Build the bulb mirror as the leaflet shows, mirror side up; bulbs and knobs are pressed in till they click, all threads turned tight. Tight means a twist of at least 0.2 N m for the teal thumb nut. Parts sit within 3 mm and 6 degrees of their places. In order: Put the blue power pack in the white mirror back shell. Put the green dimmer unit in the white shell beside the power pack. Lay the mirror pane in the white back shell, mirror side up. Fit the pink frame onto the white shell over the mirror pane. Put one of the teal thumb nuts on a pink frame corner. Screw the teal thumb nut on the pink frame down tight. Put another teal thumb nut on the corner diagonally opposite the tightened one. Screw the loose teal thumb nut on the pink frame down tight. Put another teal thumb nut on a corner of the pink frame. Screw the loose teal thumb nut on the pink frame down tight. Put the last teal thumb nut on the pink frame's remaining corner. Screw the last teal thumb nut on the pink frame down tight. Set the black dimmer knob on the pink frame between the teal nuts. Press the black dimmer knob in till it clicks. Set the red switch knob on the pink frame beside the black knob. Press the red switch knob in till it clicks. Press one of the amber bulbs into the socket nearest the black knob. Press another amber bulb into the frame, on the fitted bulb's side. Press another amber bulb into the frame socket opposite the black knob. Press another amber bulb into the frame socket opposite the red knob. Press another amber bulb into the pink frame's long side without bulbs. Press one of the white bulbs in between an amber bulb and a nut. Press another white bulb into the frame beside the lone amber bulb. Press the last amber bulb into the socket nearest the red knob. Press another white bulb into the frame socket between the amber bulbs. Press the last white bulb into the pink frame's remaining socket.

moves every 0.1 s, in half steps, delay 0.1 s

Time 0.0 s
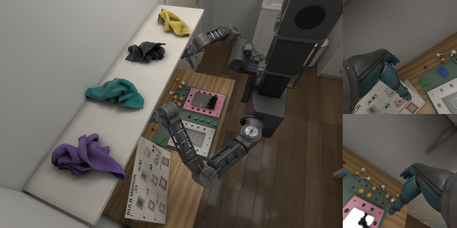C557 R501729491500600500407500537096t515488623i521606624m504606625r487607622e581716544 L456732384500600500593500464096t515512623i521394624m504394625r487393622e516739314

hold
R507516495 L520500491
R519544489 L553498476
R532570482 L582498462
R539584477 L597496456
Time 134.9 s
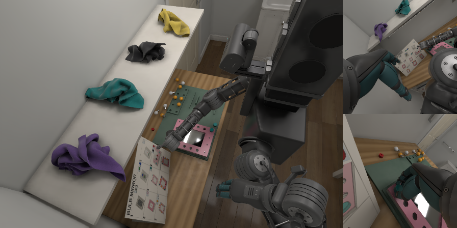C557 R469798389499600501492499600017t514531624i524563625m506563625r489543555e539735423 L538668280500600500593500464096t515512623i521394624m504394625r487393622e583697230

Rt502508498i499496499m500496499e493494505
R500500500499494498500t500501500i500499500m500499500
R498498501499482498500t500498500i500502500m500502500
R500500500500464500500t500496500i500504500m500504500
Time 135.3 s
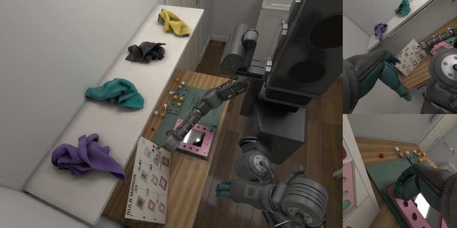C557 R469798389500600500488500599019t514530625i524564625m506564625r489543555e538734424 L538668280500600500593500464096t515512623i521394624m504394625r487393622e583697230

R500500500500432500500e504496571
R501500502502404499500i500501500
R501500504502390499500r500498504
R503502501499386498500i499500500r501498506e517468611
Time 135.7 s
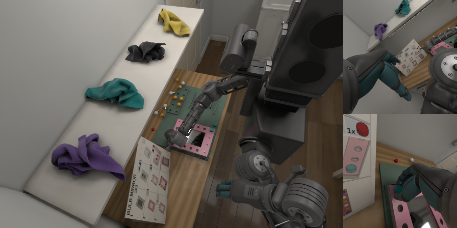C557 R469797389499600501439498579026t514526624i524567625m506567625r489543555e540734437 L538668280500600500593500464096t515512623i521394624m504394625r487393622e583697230

R503500501499386498500i500501500r501498506
R501498502497386499500t501500500r500499505e516450596
R502500499497386499500r500499504
R498498501497388499500r500500503e502438563
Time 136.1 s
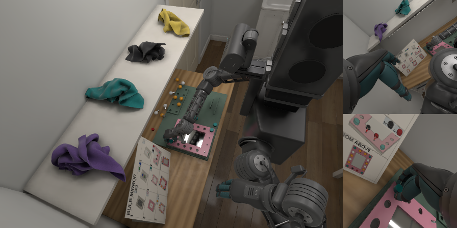C557 R470797389500600501400500509026t515526624i524568625m506568625r490540563e543726458 L538668280500600500593500464096t515512623i521394624m504394625r487393622e583697230

R500498500497402499500r500500502
R498498501497418499500
R500500500499428498500r500500501e469432503
R496498501497438499500
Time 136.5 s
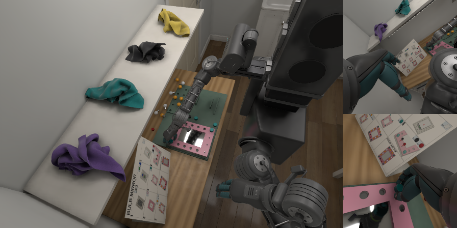C557 R470798389500600502417501444027t515526624i524568625m506568625r490540565e542714468 L538668280500600500593500464096t515512623i521394624m504394625r487393622e583697230

R494498502497450499500
R496498501500456500500
R497498499500456500500
R497500499500454500500e511542494
